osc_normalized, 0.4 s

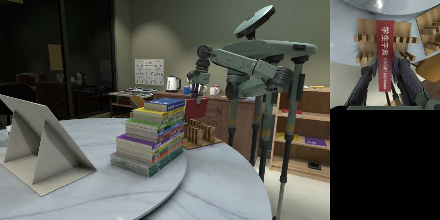R 565 48 206, 6 -17 -98, 9 -98 17, 28. Base. Camera 1203 955 379, -44 -88 -21, -90 45 1

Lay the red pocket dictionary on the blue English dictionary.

[0.181, 0.293, 0.250, -0.409, -0.126, 0.123, 1.00, 0.000, 0.000, 0.000]
